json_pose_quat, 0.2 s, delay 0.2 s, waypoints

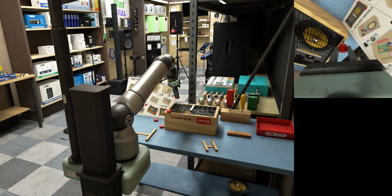R 760 -29 178, 16 -18 -97, 77 64 0, 29. Base. Camera -688 -463 655, 86 40 -31, 40 -91 -4
{"arm": {"position": [0.760, -0.029, 0.178], "rotation": [0.110, 0.421, 0.899, -0.051], "gripper": 0.029}, "base": [0.000, 0.000, 0.000]}

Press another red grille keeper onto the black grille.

{"arm": {"position": [0.760, -0.028, 0.173], "rotation": [0.109, 0.428, 0.896, -0.051], "gripper": 0.019}, "base": [0.000, 0.000, 0.001]}
